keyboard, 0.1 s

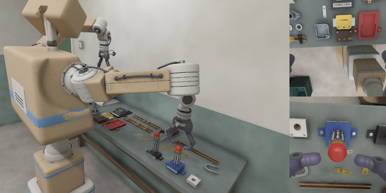R 187 449 670, 0 100 0, -72 0 69, 44, tips 0 -31 130, 0 30 130. L -254 241 1154, 0 100 0, 72 0 -70, 126, tips 0 75 146, 0 -74 147. Base. Camera 569, 2 32 95, 100 -7 0

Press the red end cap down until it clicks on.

R> r16 w1
